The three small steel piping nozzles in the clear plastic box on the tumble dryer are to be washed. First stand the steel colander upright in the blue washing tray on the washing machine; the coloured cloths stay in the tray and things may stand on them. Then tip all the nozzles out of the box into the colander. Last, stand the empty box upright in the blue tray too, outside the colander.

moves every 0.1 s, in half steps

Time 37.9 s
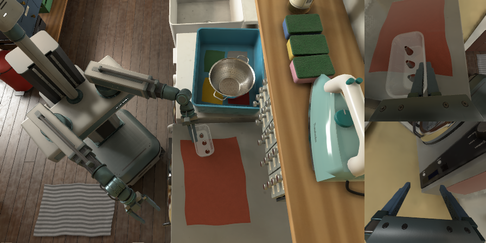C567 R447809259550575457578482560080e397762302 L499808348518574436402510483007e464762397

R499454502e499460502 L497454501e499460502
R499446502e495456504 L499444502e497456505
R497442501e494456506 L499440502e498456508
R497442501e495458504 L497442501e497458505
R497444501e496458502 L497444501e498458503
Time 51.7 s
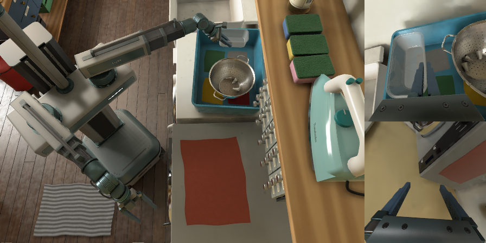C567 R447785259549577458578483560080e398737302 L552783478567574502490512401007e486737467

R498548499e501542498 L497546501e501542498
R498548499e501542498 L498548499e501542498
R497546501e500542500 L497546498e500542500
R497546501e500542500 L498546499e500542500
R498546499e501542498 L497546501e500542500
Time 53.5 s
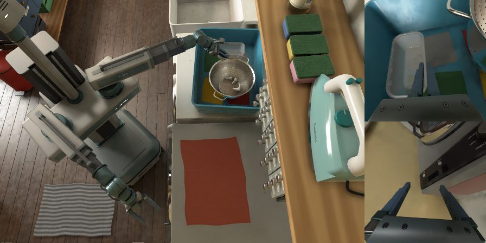C567 R447811259550575457578482560080e397764302 L552810477568573502490512401007e486764467

L497496501
hold
hold
hold
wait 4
L499496497
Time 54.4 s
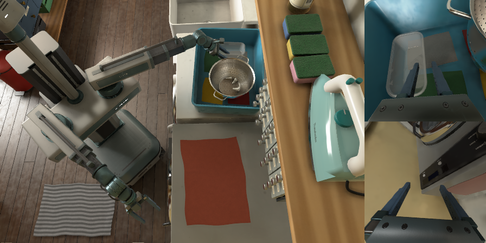C567 R447811259550575457578482560080e397764302 L552810478568573502490512401034e486764467

hold
hold
hold
R497494501 L497494501
R497484501e499486502 L497484501e500486500
R498470499e500474500 L497470501e500474500
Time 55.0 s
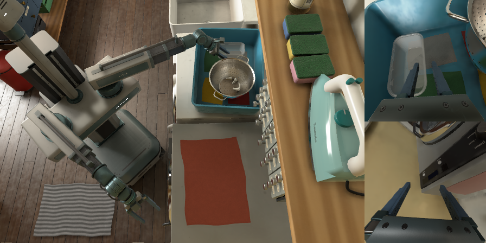C567 R447809259550575457578482560080e397762302 L552808477568573502490512401034e486762467

R498458499e499462502 L498456499e498462499
R498448499e496458502 L498446499e496458500
R497442501e494456506 L498440499e494456499
R497444501e495458504 L499442502e496458500
R497446501e498458503 L499446502e497458501
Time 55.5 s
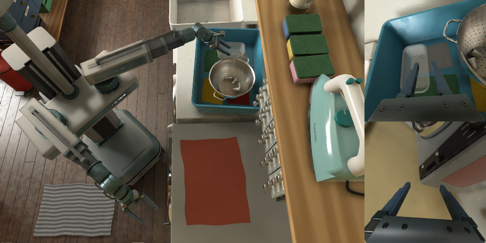C567 R447796259551574456578482560080e396751303 L552795478570572502491512401034e485751467

R500446500e499458502 L498446499e498458499
R498446499e499458502 L497446498e497458498
R498448499e499458502 L498446499e498458499
R497450501e500458500 L498448499e500458500
R497450501e499458502 L497448501e500458500
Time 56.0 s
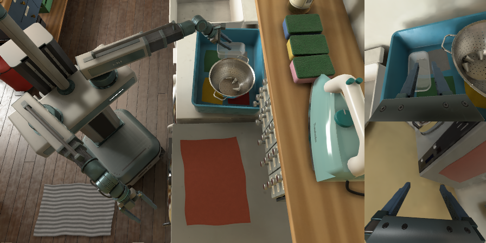C567 R447784259551574456578482560080e396738303 L552782477569572502490512401034e485738467

R498450499e500458500 L497450501e500458500
R498456499e504458498 L498456499e504458500
R498468499e504466498 L498468499e505466499
hold
hold
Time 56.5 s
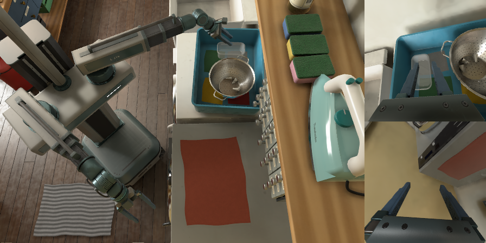C567 R447776259550576457578482560080e397728302 L552775477568573502490512401034e486728467

hold
hold
hold
hold
hold
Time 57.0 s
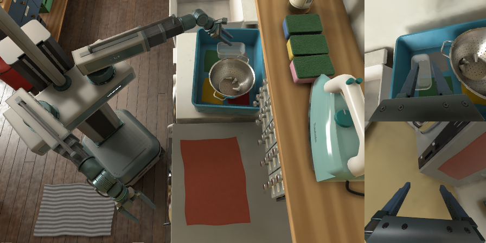C567 R447776259550575457578482560080e397729302 L552775477568573502490512401034e486729467

hold
hold
hold
hold
hold
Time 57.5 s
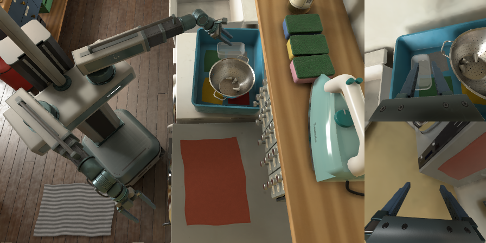C567 R447776259550575457578482560080e397729302 L552775477568573502490512401034e486729467

done
